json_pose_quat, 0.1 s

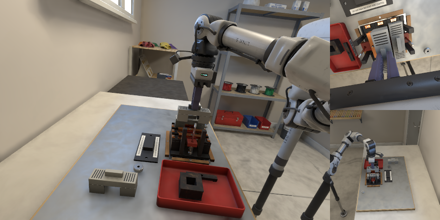R 613 18 183, 0 0 -100, 1 -100 0, 9. Base. Camera 706 539 364, 0 -93 -38, -99 -5 10
{"arm": {"position": [0.613, 0.018, 0.183], "rotation": [0.001, -1.000, -0.006, -0.001], "gripper": 0.009}, "base": [0.000, 0.000, 0.000]}

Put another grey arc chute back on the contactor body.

{"arm": {"position": [0.613, 0.018, 0.180], "gripper": 0.000}}
